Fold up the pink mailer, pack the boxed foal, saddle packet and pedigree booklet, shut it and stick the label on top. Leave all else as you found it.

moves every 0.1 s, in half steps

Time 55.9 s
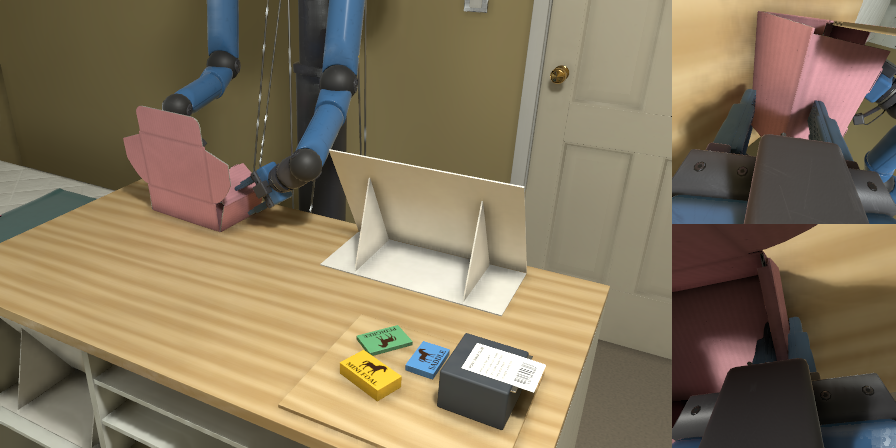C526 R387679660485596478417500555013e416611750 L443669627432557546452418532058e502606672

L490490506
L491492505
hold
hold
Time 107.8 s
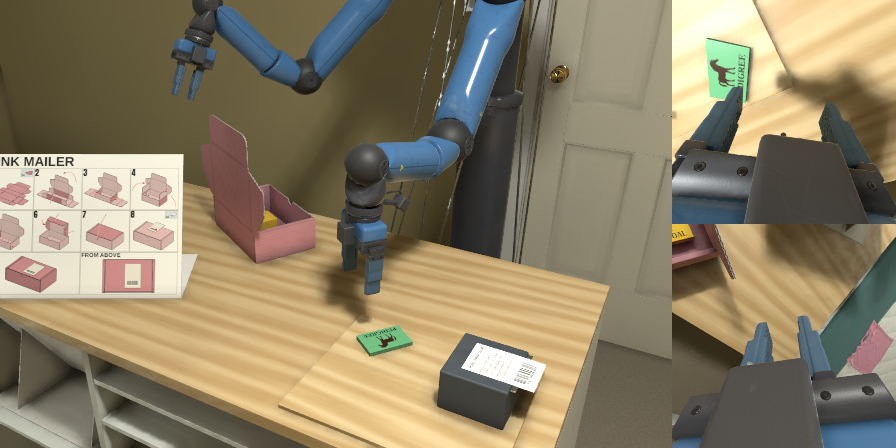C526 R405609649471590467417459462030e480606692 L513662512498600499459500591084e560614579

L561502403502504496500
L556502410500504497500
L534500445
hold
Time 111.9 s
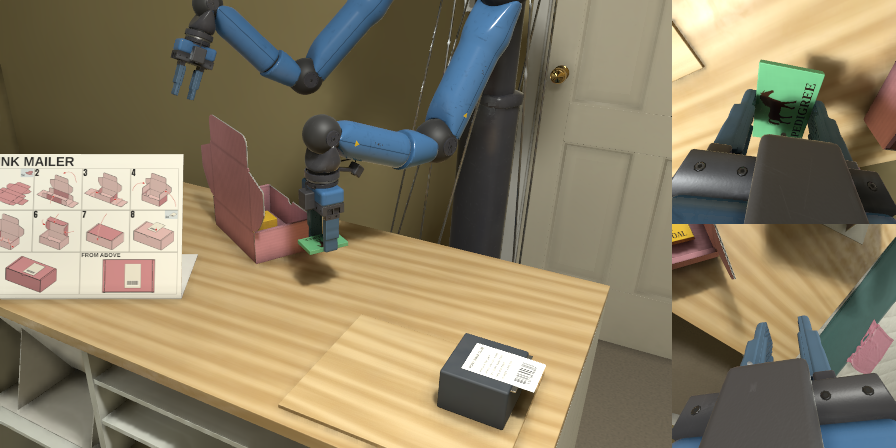C526 R405609649471590467417460462030e480606692 L491658550500600499453501588057e554619595

L442498600501494501500
L443500599501494501500
L442500597
L440500598500498500500
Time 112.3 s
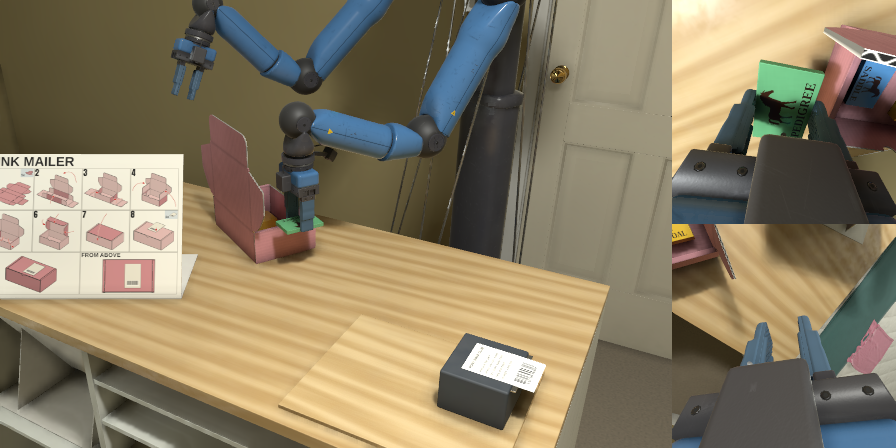C526 R405609649471590467417460462030e480606692 L478658572500600500450500586057e550619603

L440498598500498500500
L442502597
L445522589
L453548577
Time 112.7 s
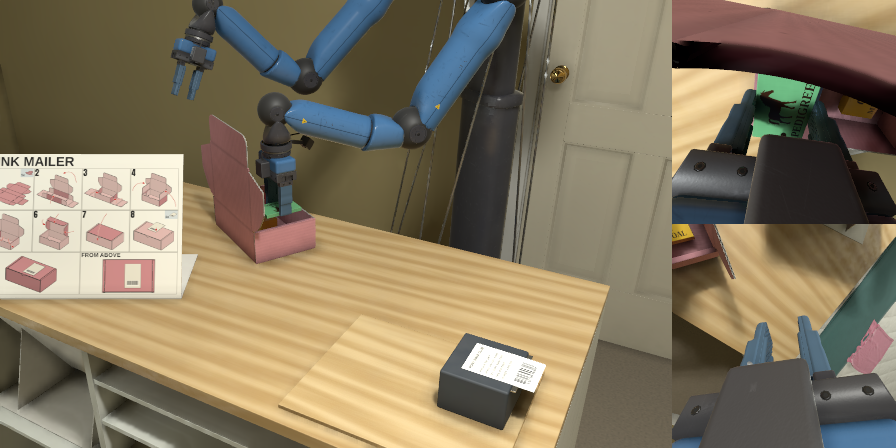C526 R405609649471590467417460462030e480606692 L466661594501600499449501586057e543616611

L473578545
L492596515501500501500
L500580500
L500548497
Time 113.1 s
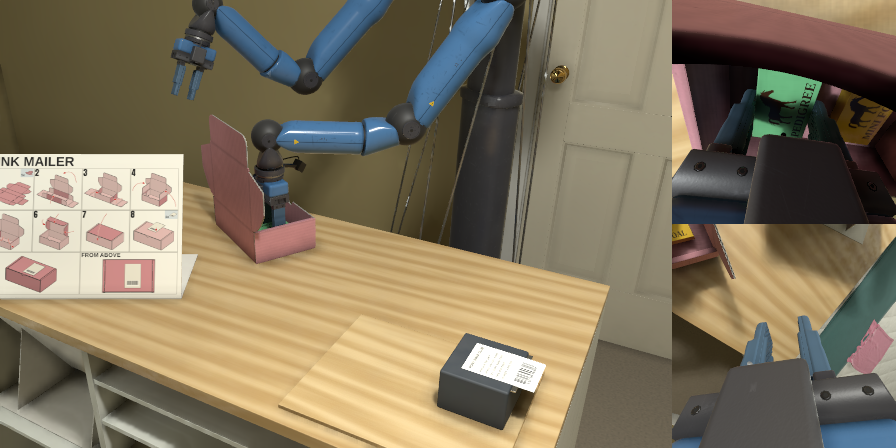C526 R405609649472590467417460462030e480606692 L462679601501600500449501586057e541615613

L500520497
L501504499501500501515
hold
L500500500500500500500
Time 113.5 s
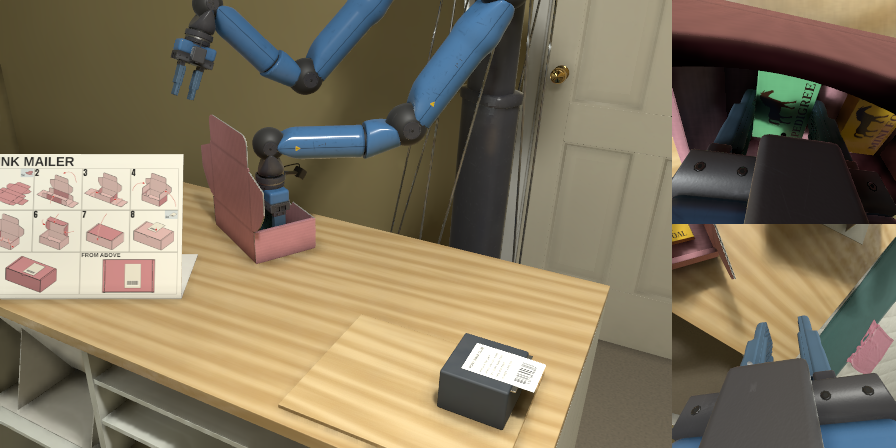C526 R405609649472590467417460462030e480606692 L462681600500600500449500586057e541615613

L500500500
hold
hold
L500492500
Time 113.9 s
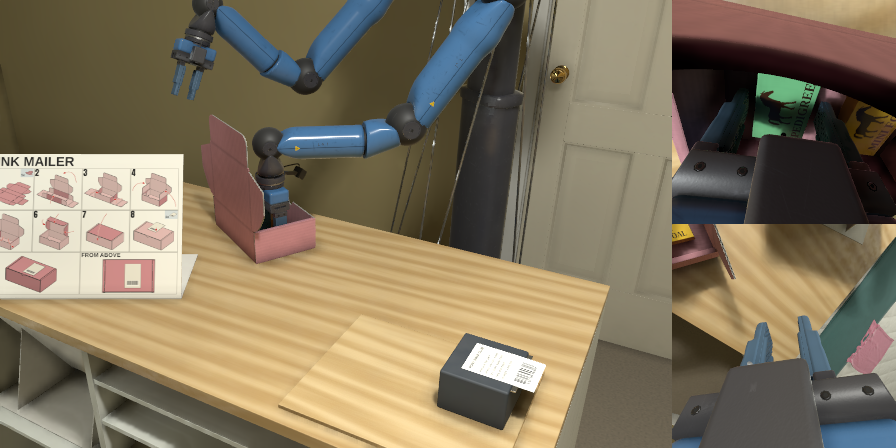C526 R405609649472590467417460462030e480606692 L462681600500600500449500586072e541615613

L500454500
L501414499
L509402489
L520410474500506500460
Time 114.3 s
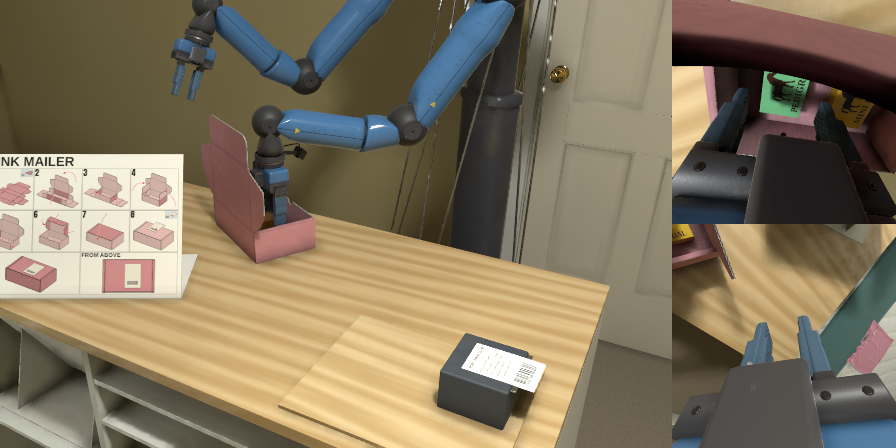C526 R405609649472590467417460462030e480606692 L463666599499600500449500586072e542615613

L534434448501532501460
L547458429502560506460
L554474420501576510467
L556478415499580511500
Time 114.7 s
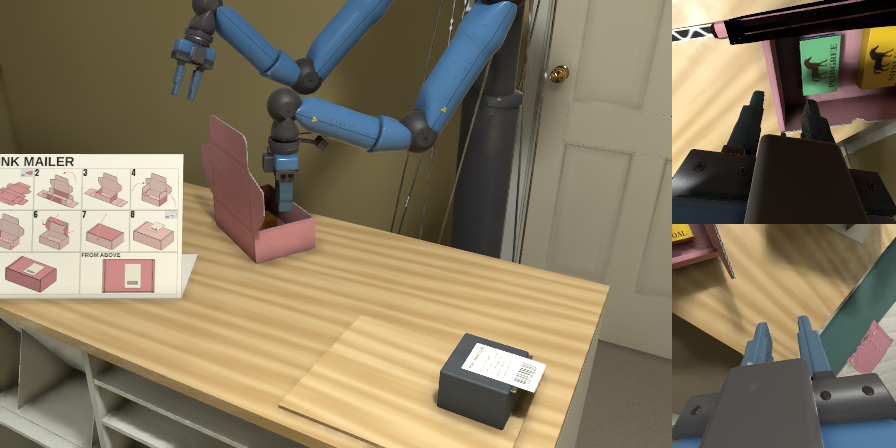C526 R405609649472590467417460462030e480606692 L472655585495600502486497599035e548619607

L550480415496580514500
L539480414495582515500
L503478417498582510500
L468476419501584504500
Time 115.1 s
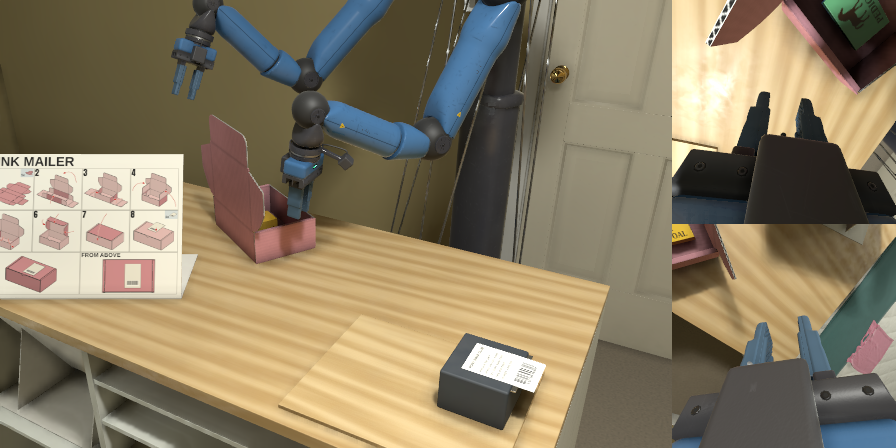C526 R405609649471590467417459462030e480606692 L478650566487599507547500588031e552619599

L443478427504584502500
L436480440504578502500
L458486465501548501500
L488492489
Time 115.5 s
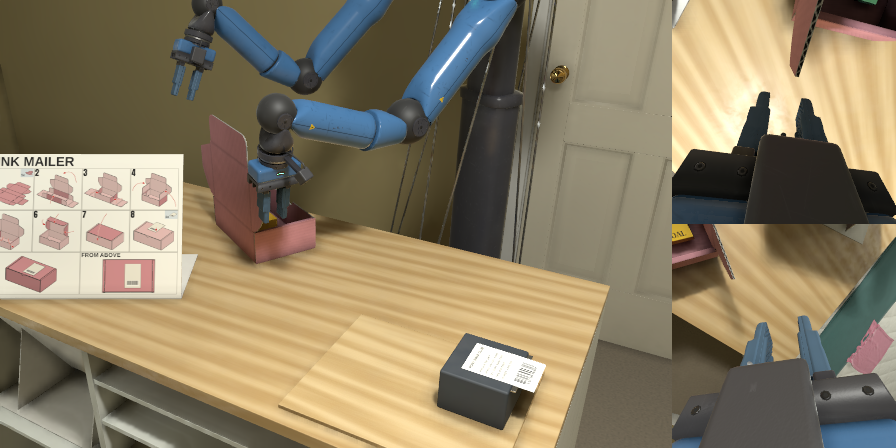C526 R405609649472590467417460462030e480606692 L467646553492598516586498552031e537605586

hold
hold
hold
L499502501500500500500
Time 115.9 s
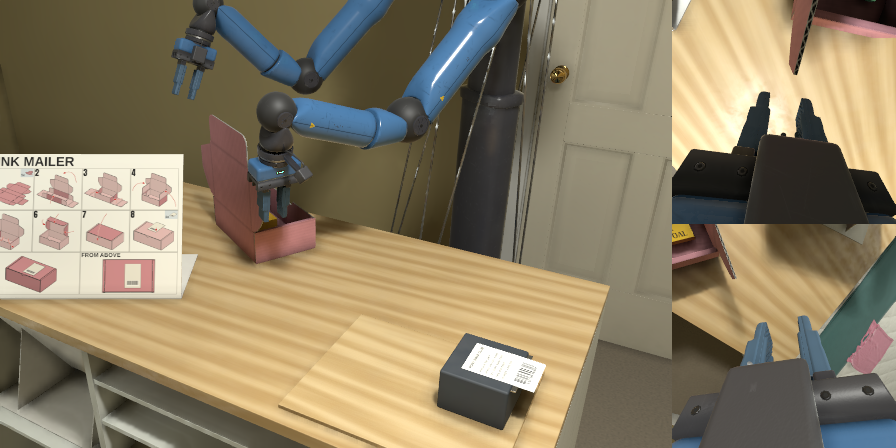C526 R405609649471590467417459462030e480606692 L467646553492598515586499551031e537605587

L497504500
L497504500
L499500501
hold
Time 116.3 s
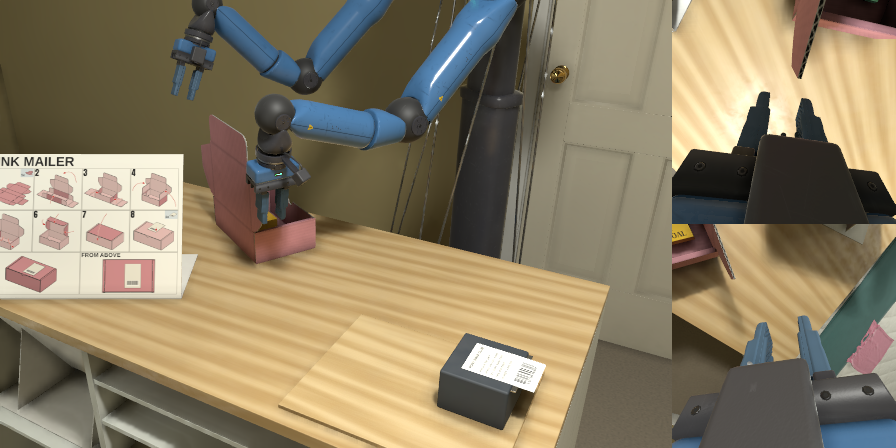C526 R405609649472590467417460462030e480606692 L466647553492598516586499551031e537604587

hold
hold
R507530496505498493500 L486498523
R513558494508496488500 L473498548499498501500
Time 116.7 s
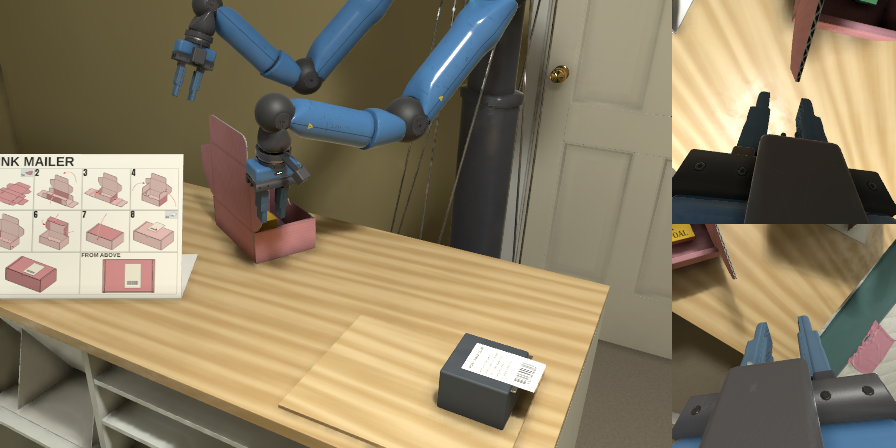C526 R406612648474591468416462461030e480606691 L465646555492598516586499551031e537604587

R515568492508496485500 L468498558
R515568492508498485500 L470498553
R515568492509498484500 L483498532
R516566491509496484500 L495500510
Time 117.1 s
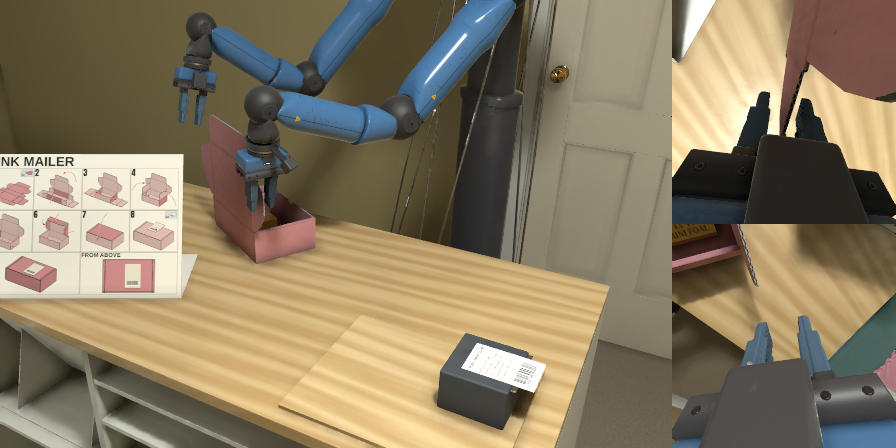C526 R409627647486595473413475456030e482608691 L459646566491599515585500552031e534605593

R516564491508496485500
R518564490509496486500
R521558481509496486500
R527548470508498485500 L501498501500498500500
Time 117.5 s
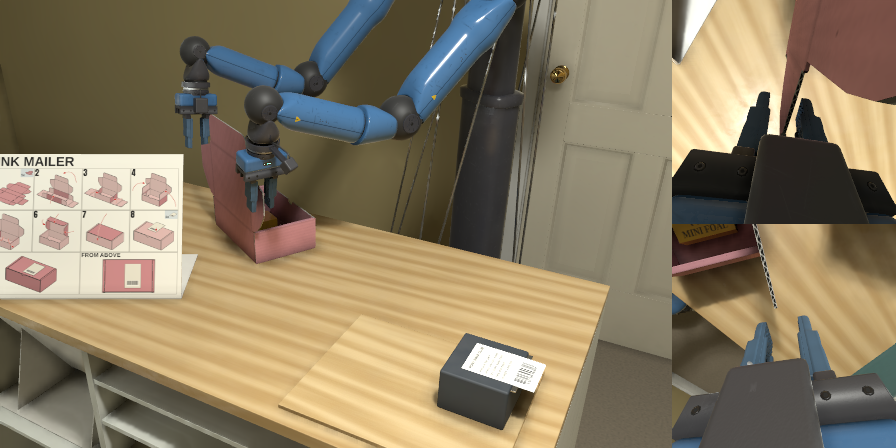C526 R413642643498598480413489452030e483607688 L459646566491599515585500552031e535605593

R534530459508498485500
R535512453508498485500
R522502467
R508498491501498499500
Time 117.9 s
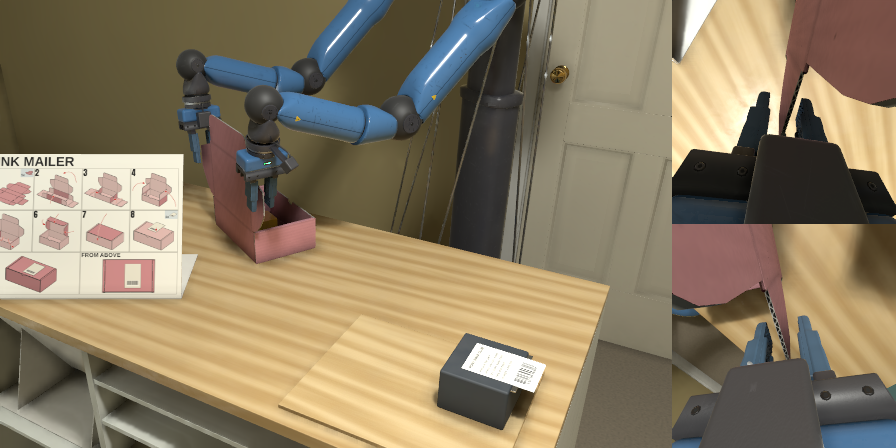C526 R419646635508599485413500451030e482604683 L460646566491599515585500553031e535605593

hold
R500498503500500500470 L500498503500500500470
hold
L500500500
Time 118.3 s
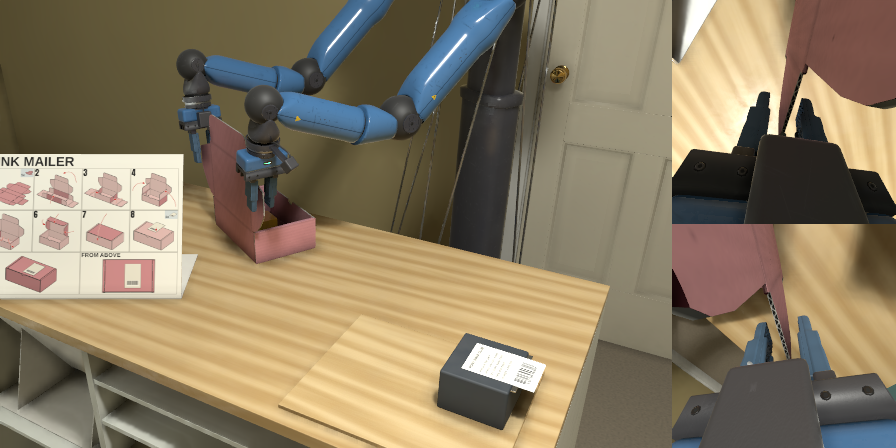C526 R419646635508599485413500451030e482604683 L460646566491599515585500553031e535605593

hold
hold
R500500500
hold
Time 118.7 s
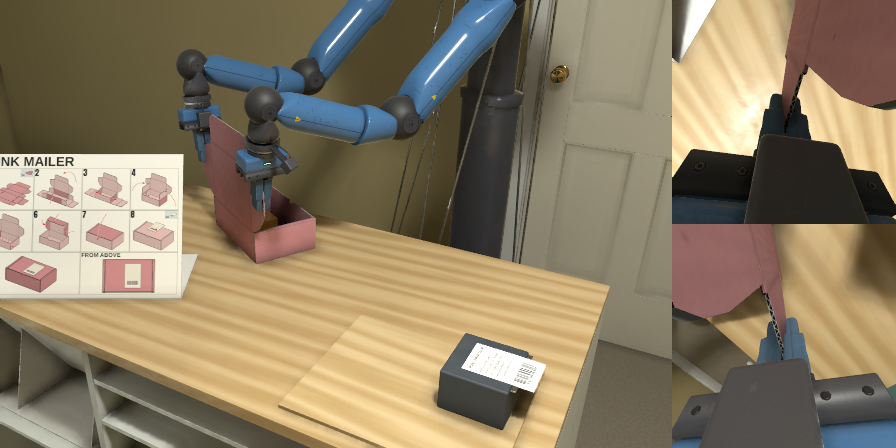C526 R419646635508599485413500451007e482604683 L460646566491599515585500553007e535605593

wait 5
L503496500
hold
L501496499
hold
hold
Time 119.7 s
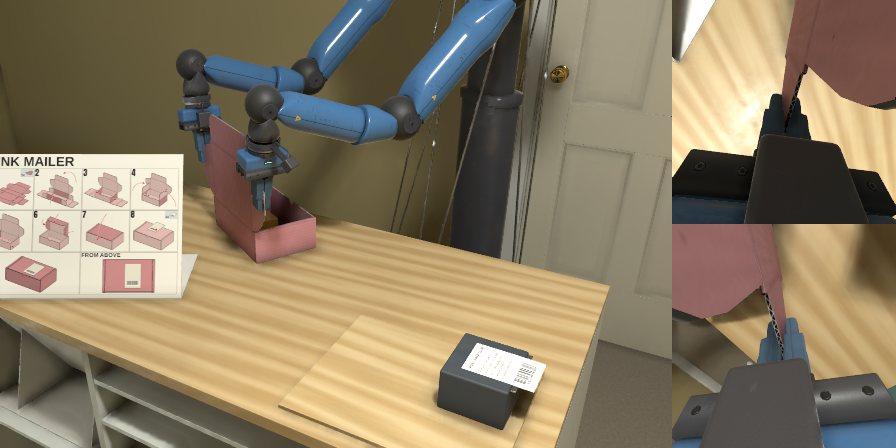C526 R419646635509598485413500450007e482604683 L460646566491599514585500553007e535605593

R510500505500526500500 L511498506501476501500
R522500510500552500500 L519498515501448501500
R531500510500568500500 L523498523501430501500
R536500508500580500500 L521498530501420501500
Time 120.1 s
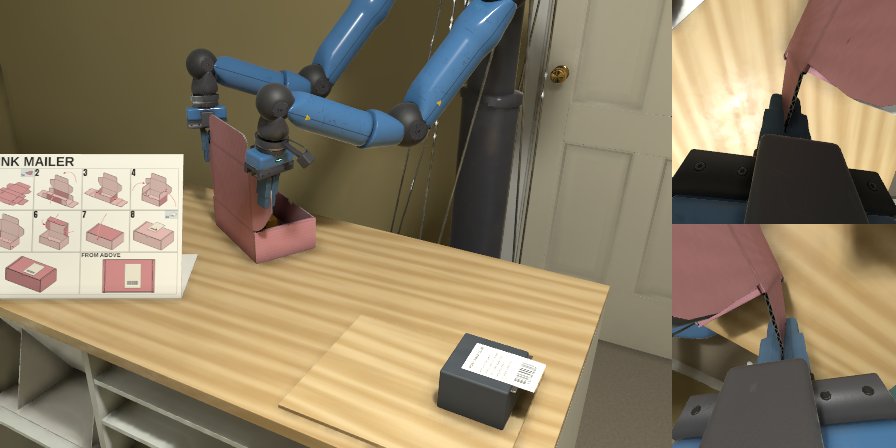C526 R423646636503598483402500482007e488610685 L463646569486599510562500578007e540611596

R542500502499588501500 L519500537500414503500
R546504497496590504500 L517502541498410507500
R543506491493588507500 L512504543499412511500
R542506487490584509500 L506506543499416514500
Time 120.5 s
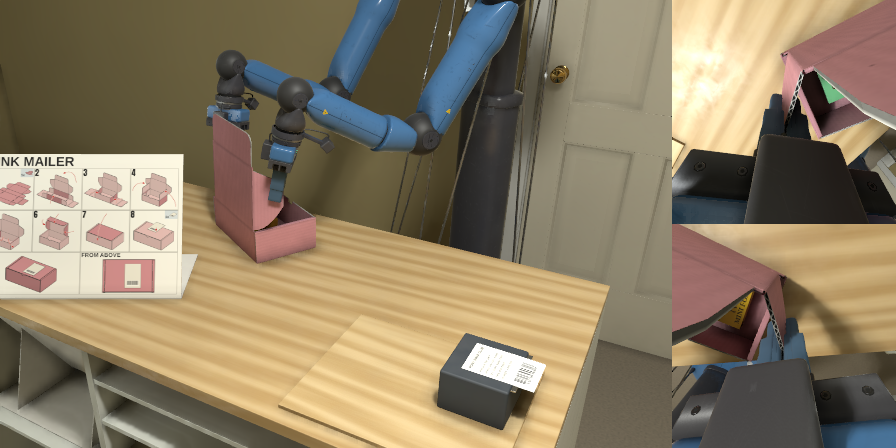C526 R432646635487598482412497548007e501618689 L467646577478598497500503600007e549619605

R538510485485576510500 L503508540498422518500
R533514486479566513500 L503512537497434524500
R530520492476550521500 L507518532494452532500
R528528499471532531500 L513526526486468539500
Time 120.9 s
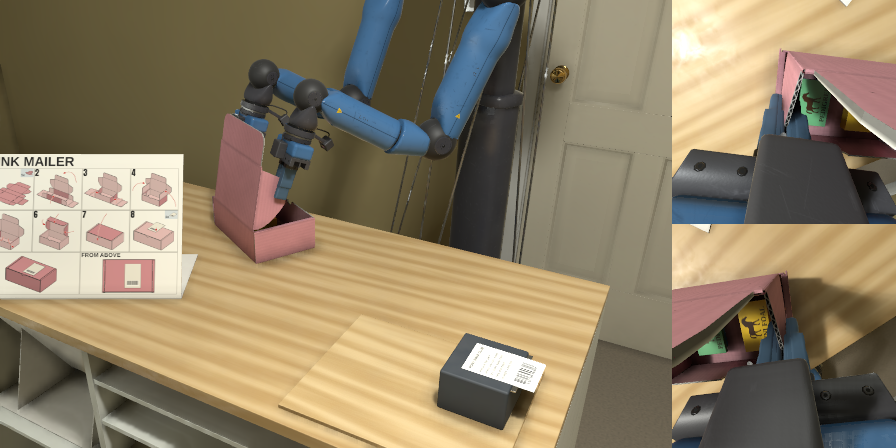C526 R439649633466592480448499585007e515625694 L468650585466592480450501587007e561625614

R528538507468514542500 L519534521477486547500
R525544513467504550500 L522540515470496551500
R520546514470498553500 L521542511467502550500
R513544512474496549522 L515540508469504546500
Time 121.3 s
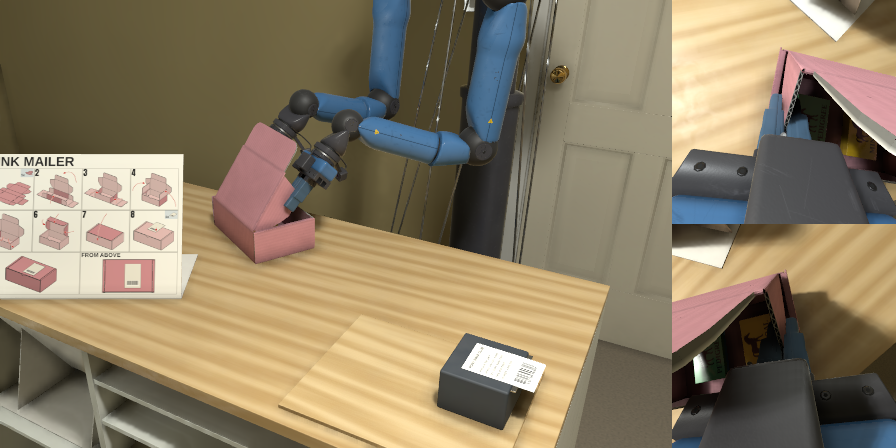C526 R444658635435566463453503588007e537630714 L472658588436566460445498584007e588630621

R508530506484498530500 L510528505481504527500
hold
hold
L497502500
